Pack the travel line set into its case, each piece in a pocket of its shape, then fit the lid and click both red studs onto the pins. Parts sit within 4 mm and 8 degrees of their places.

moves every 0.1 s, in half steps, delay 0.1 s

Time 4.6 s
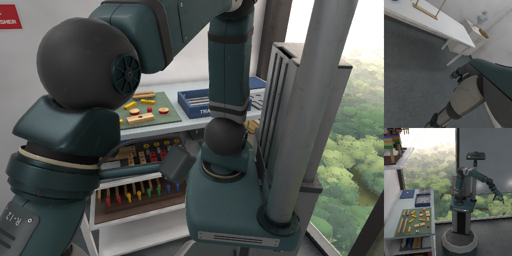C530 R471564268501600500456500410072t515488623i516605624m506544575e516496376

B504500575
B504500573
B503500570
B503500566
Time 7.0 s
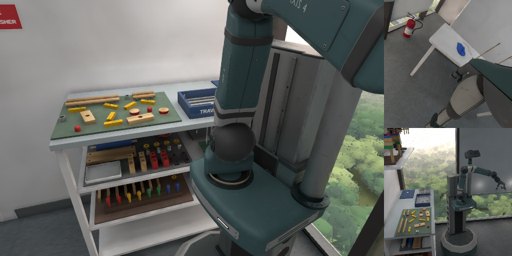C530 R548564255501600500514500401072t515488623i516605624m506544575e526496368

B450503434
B445504429
B443504425
B442504424
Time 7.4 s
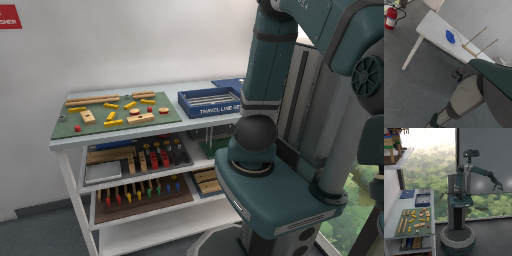C530 R542564265501600500493500400072t515488623i516605624m506544575e542496380

R498500499 B442504426
B444504428
B449504434
B455503442
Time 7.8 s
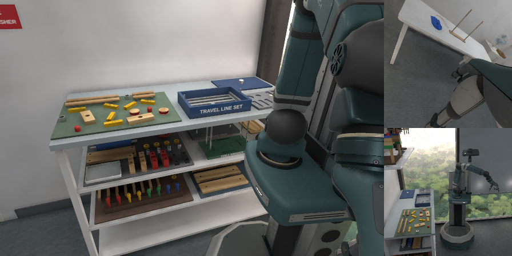C530 R538564277501600500471500404072t515488623i516605624m506544575e564496389

R498500500 B462503452
B470502463
R498500500 B479501476
B489501488
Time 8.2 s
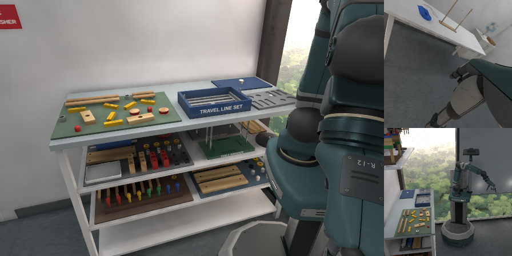C530 R536564285501600500458500409072t515488623i516605624m506544575e580496392

R500500500
hold
hold
hold
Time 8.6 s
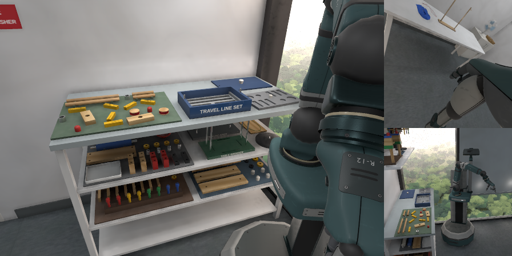C530 R537564285501600500457500410072t515488623i516605624m506544575e582496392

B500500500 E498500
E486498
E462495
E431491
